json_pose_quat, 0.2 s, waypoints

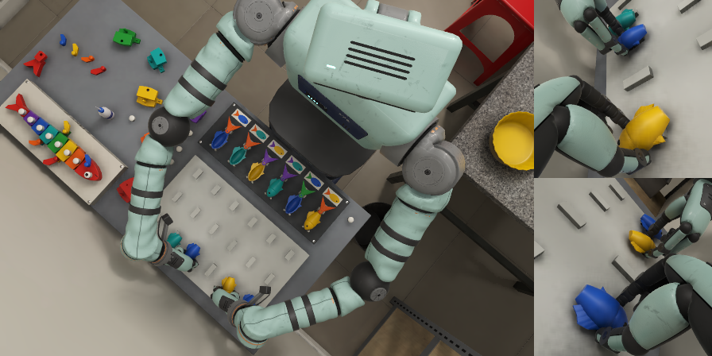R 617 -33 825, 0 1 -100, 0 100 1, 16, tips 13 18 104, 13 56 105, 6 37 61. L 616 109 825, 0 0 -100, -40 91 0, 16, tips 13 -18 105, 13 -56 105, 5 -37 60. Base. Camera 368 40 1838, -7 -6 -100, -66 75 0
{"right": {"position": [0.617, -0.033, 0.825], "rotation": [0.002, 0.001, -1.000, -0.003], "gripper": 0.016, "thumb": [0.013, 0.018, 0.104], "index": [0.013, 0.056, 0.105], "middle": [0.006, 0.037, 0.061]}, "left": {"position": [0.616, 0.109, 0.825], "rotation": [0.001, 0.207, -0.978, -0.001], "gripper": 0.016, "thumb": [0.013, -0.018, 0.105], "index": [0.013, -0.056, 0.105], "middle": [0.005, -0.037, 0.060]}, "base": [0.000, 0.000, 0.000]}

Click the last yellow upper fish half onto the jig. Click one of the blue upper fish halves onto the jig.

{"right": {"position": [0.616, -0.034, 0.843], "gripper": 0.001, "thumb": [0.014, 0.032, 0.101], "index": [0.015, 0.044, 0.102], "middle": [0.006, 0.037, 0.058]}, "left": {"position": [0.615, 0.109, 0.842], "gripper": 0.001, "thumb": [0.014, -0.033, 0.101], "index": [0.015, -0.042, 0.101], "middle": [0.005, -0.037, 0.057]}}
